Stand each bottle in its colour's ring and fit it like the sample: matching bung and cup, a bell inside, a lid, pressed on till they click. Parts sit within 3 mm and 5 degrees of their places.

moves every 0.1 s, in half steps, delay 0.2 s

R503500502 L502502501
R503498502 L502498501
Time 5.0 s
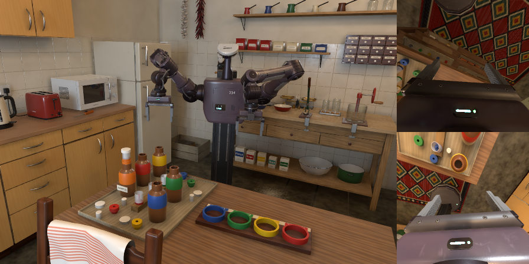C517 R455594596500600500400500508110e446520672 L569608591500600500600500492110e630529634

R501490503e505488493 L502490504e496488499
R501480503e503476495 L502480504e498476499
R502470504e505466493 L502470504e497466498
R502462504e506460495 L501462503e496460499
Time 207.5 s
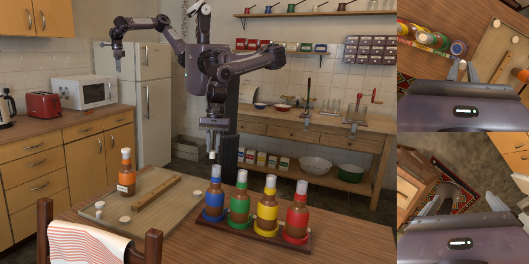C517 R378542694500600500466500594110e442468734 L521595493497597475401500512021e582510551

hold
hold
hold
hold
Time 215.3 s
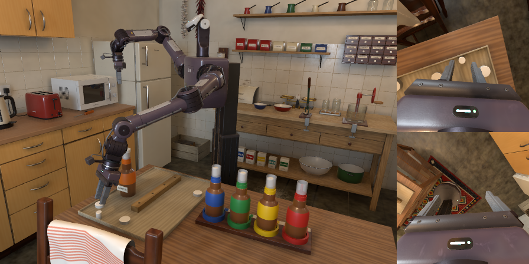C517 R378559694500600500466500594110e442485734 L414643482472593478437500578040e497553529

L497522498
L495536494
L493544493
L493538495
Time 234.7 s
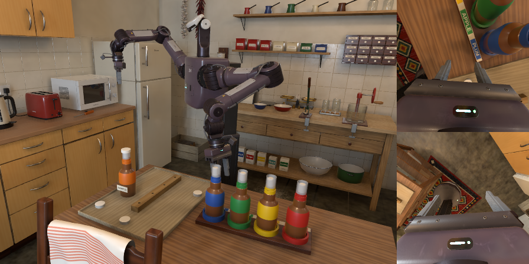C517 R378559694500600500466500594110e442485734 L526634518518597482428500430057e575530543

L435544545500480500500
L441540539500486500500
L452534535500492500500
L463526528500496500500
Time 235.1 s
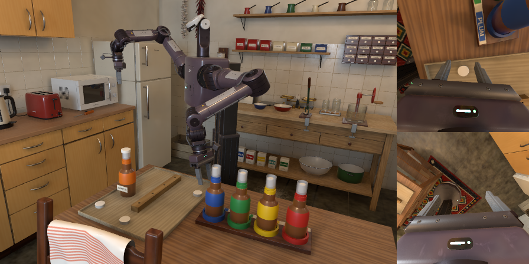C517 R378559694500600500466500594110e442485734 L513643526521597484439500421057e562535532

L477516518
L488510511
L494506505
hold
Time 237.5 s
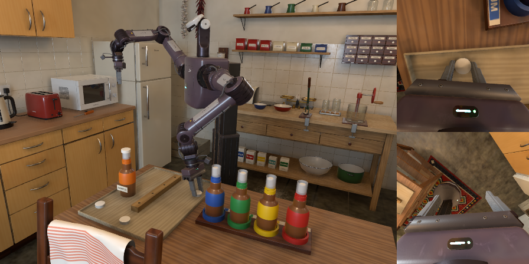C517 R378559694500600500466500594110e442485734 L506659529521596484441500419039e544543525

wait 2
L502494501
L503480499
L509462497
L520448492
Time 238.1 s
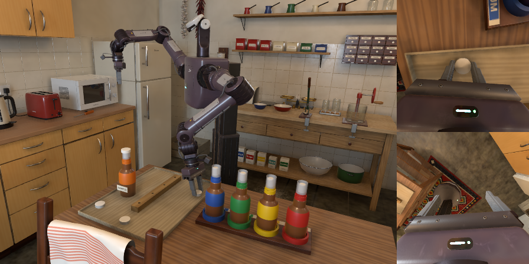C517 R378559694500600500466500594110e442485734 L506658529521597485441500419039e545542525

L541444480500504500500e569472526
L560444466498508499500e585472539
L570446459497512498500e587470551
L571448457498516496500e580470556
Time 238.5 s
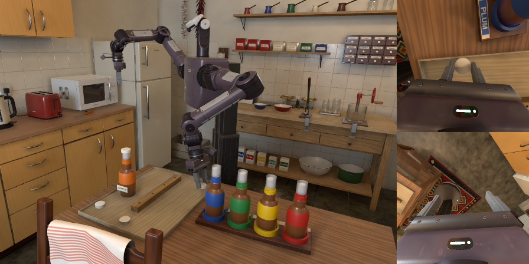C517 R378559694500600500466500594110e442485734 L513646526521596484439500421039e555537529

L574448457496516495500e571470559
L572448455495516497500e568472564
L572448455495518497500
L572448455495518497500
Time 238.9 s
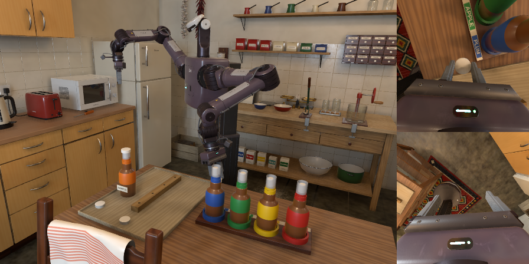C517 R378559694500600500466500594110e442485734 L531633514521595479429500429039e578529546

L572448453495518497500
L568448448497518498500e534478560
L562446443497518498500e523484548
L558446438495518497500e515484535
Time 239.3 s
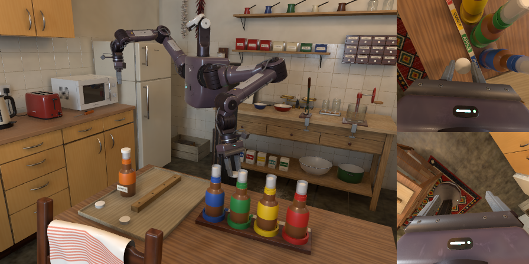C517 R378559694500600500466500594110e442485734 L545622505520594474421500439039e585524557

L551448433495518497500e508482523
L546450430495518497500e502486511
L538454434495516497500
L532458440496512499500
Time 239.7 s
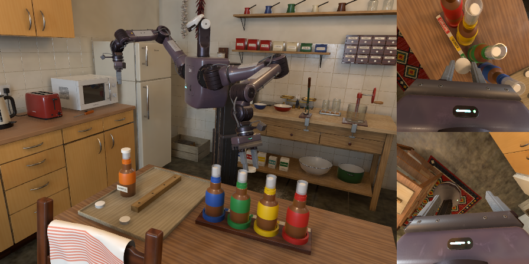C517 R378559694500600500466500594110e442485734 L558608489518593468412500452039e589520565

L524468451
L518476464498504499500
L512484476
L507490486
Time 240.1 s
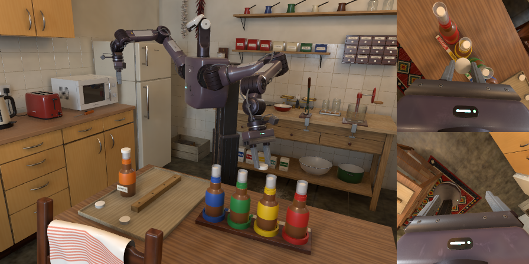C517 R378559694500600500466500594110e442485734 L564601477516592465409500458039e587518563

hold
hold
hold
hold
hold
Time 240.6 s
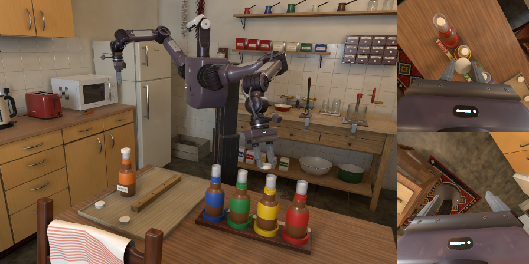C517 R378559694500600500466500594110e442485734 L565599475516592465409500458039e587518562

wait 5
L504502498
L507506490
L512512479
L515516471
L513514475e493510483
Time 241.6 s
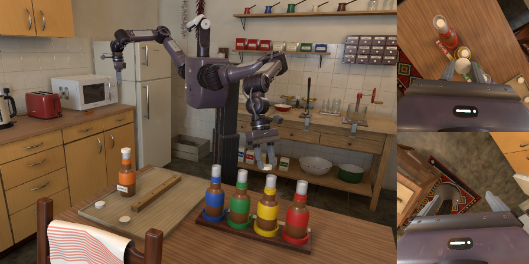C517 R378559694500600500466500594110e442485734 L566601472516592465409500458039e586518560

L509510484e496510488
L506506495
L503506499
L503504499
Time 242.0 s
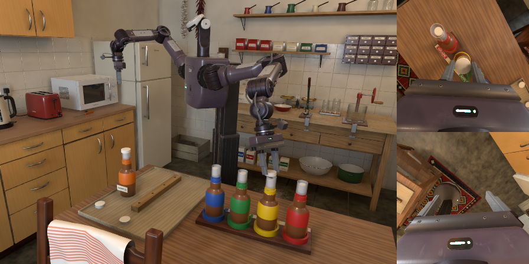C517 R378559694500600500466500594110e442485734 L568603468516592465409500458039e585520558

L502504497
L503504495
L505502493
L504504498503500502500
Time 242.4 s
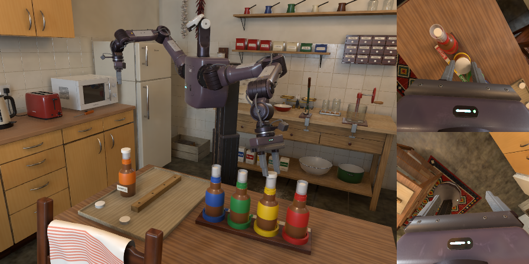C517 R378559694500600500466500594110e442485734 L568604466516592465409500458039e584520557

L503504502507500505500
L501506503511500505500
L501506503514500505500
hold
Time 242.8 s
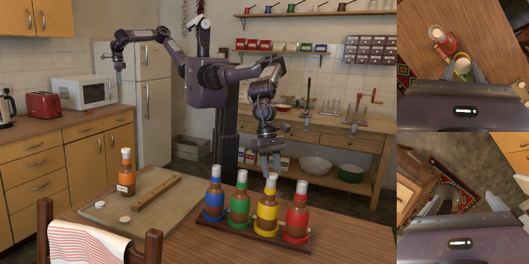C517 R378559694500600500466500594110e442485734 L569604466514594468409499458039e584521555

L501502503502500501500
hold
L502500504
L502500504
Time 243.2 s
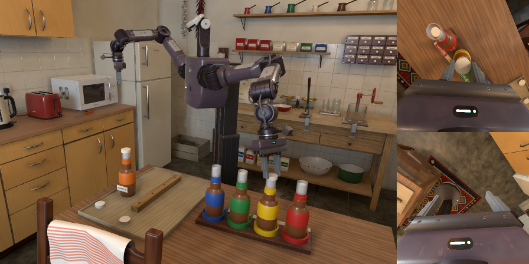C517 R378559694500600500466500594110e442485734 L569605466513596473409500458039e582521553

hold
hold
hold
L501508503503500502500
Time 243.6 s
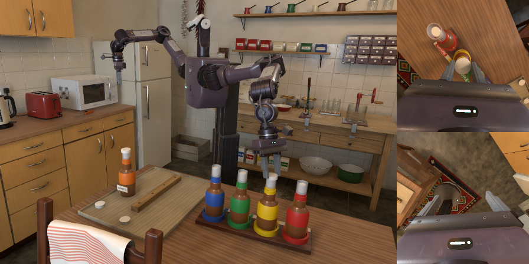C517 R378559694500600500466500594110e442485734 L569605466513596473409500458039e582521553

L501518503507500505500
L502522501
L502528501503500499500
L502534501
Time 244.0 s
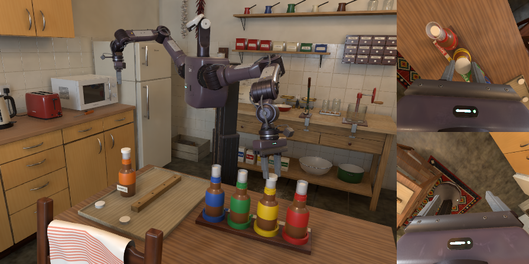C517 R378559695500600500466500594110e442485734 L569606466511596475409499458039e581521551

L502538501
hold
hold
hold
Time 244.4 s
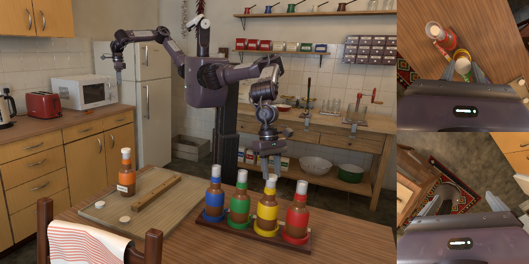C517 R377560695500600500466500594110e442485734 L569606466512596474410499457039e581521551

L502534501
hold
hold
hold
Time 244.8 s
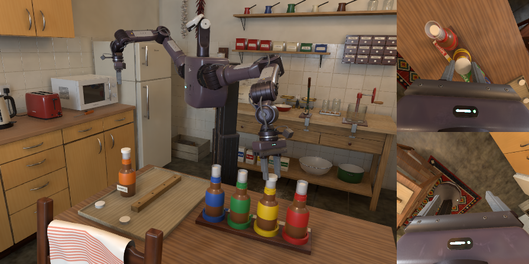C517 R377560695500600500466500594110e442485734 L569607466512596475410500457039e580522551

hold
hold
hold
hold
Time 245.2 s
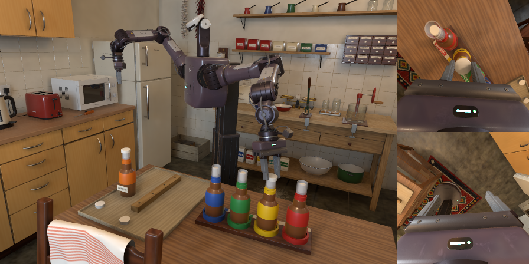C517 R377560695500600500466500594110e442485734 L569607466512596475410500457039e580522551

hold
hold
hold
hold
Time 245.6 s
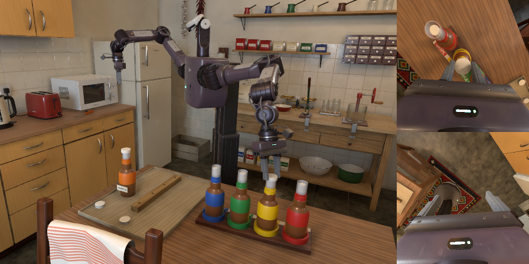C517 R377560695500600500466500594110e442485734 L569607466512596475410500457039e580522551

hold
hold
hold
hold
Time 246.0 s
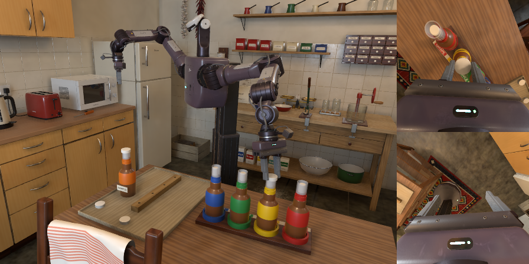C517 R377560695500600500466500594110e442485734 L569607466512596475410500457039e580522551

hold
hold
hold
hold
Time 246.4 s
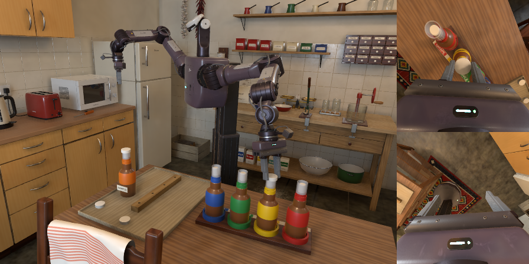C517 R377560695500600500466500594110e442485734 L569607466512596475410500457039e580522551

hold
hold
hold
hold
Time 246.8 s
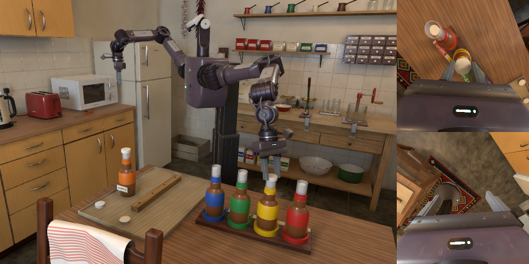C517 R377560695500600500466500594110e442485734 L569607466512596475410500457039e580522551

hold
hold
hold
hold
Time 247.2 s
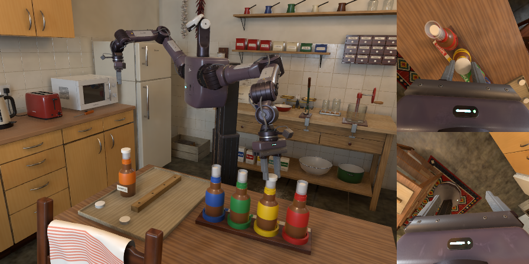C517 R377560695500600500466500594110e442485734 L569607466512596475410500457039e580522551

hold
hold
hold
hold
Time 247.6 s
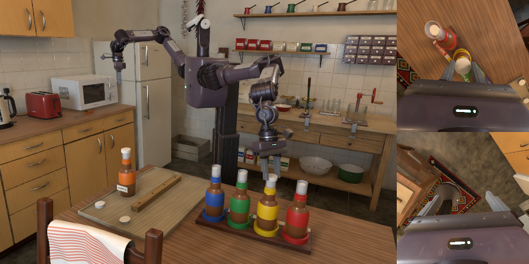C517 R377560695500600500466500594110e442485734 L569607466512596475410500457039e580522551

hold
L502516501
L502504501504500501518
L502500501
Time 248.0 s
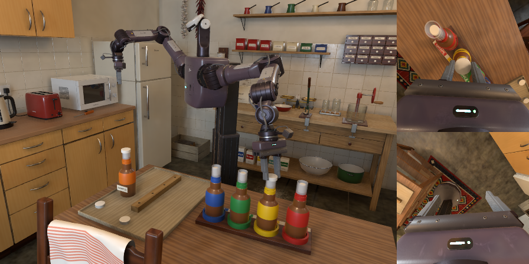C517 R378560695500600500466500594110e442485734 L568607466512596475410500457039e580521551

hold
hold
hold
hold
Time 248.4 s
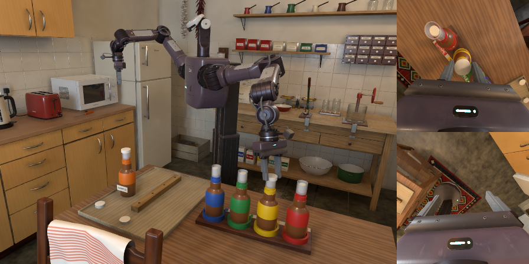C517 R378559694500600500466500594110e442485734 L569607466511597476410500457057e580521551

L502500501
L502492501
L501482503
L491470503
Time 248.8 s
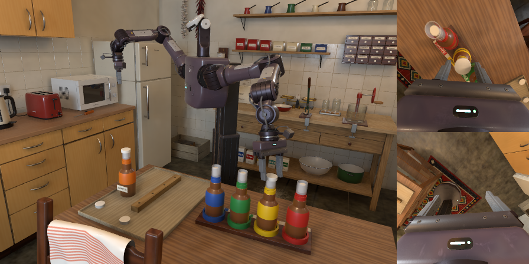C517 R378559694500600500466500594110e442485734 L569606466511597477410500457057e580521551

L476464500500502500500
L451474493500504500500e478482482
L429490487500506500500e467486470
L411498484500514500500e461484468
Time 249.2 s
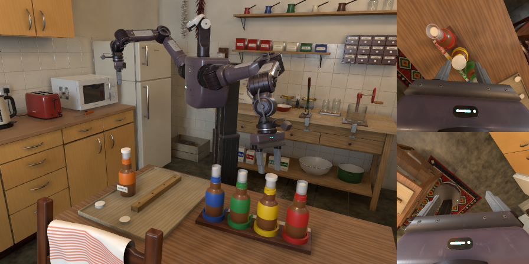C517 R378559694500600500466500594110e442485734 L563599465511597476409500459057e578518550

L404502484500520500500e461494465
L401508488500522500500e464506465
L401512492499526502500e465514466
L402518498499528502500e467522467
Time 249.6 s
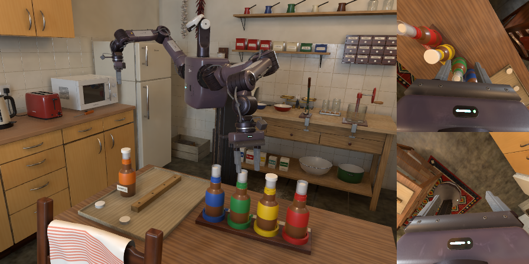C517 R378559694500600500466500594110e442485734 L541599461508597475404500471057e570517542

L403524503500526500500
L405534510500526500500
L408542514499526502500
L410544518499526502500
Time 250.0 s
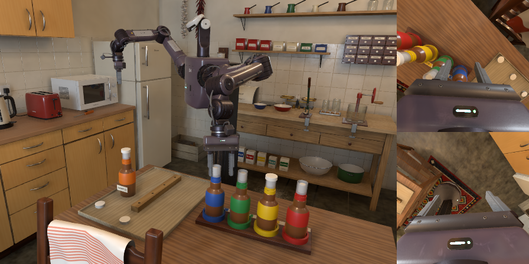C517 R378559694500600500466500594110e442485734 L519605461503597475400500492057e562522535

L414546523500526500500
L415548524500526500500
L414550523499526502500
L414550523499526502500
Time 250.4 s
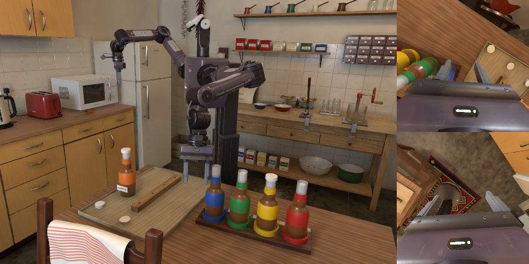C517 R378559694500600500466500594110e442485734 L501614464498597475400500510057e557527531

L414548523500526500500
L414548523500524500500
L412548524499526502500
L412548524499526502500
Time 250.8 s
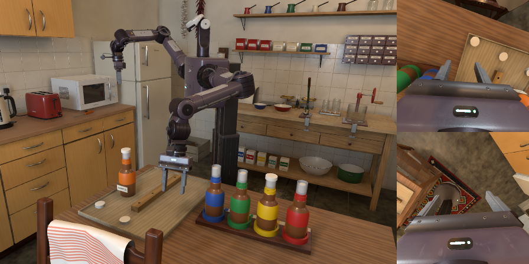C517 R378559694500600500466500594110e442485734 L479626469492597476405500531057e544540525

L414548523499524502500
L414548523498524499500
L416548522498524499500
L422544521499518502500
